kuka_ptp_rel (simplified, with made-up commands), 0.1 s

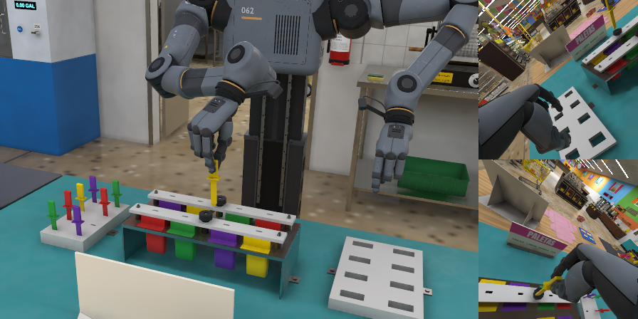R joints 52 14 -51 84 12 -101 85, 635 -10 258, 0 0 -100, 87 -50 0, 0, tips 16 36 123, 24 54 125, 6 45 64, -13 42 57. L joints 25 105 -66 131 20 -29 81, 463 337 197, 1 0 -100, -100 8 -1, 26, tips 17 -17 123, 26 -76 125, 6 -43 74, -13 -40 67. Torso joints 841. Base. Camera 1538 260 622, -91 -22 -35, -25 97 4

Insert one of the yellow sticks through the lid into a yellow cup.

R: PTP_REL {A1 3.33, A2 -2.42, A3 -2.12, A4 -4.54, A5 2.14, A6 1.18, A7 1.96}
L: PTP_REL {A1 0.10, A2 0.17, A3 0.04, A4 0.14, A5 0.24, A6 -0.01, A7 -0.11}
L: GRIP(27.1)
SET_torso({t1 -1.1})
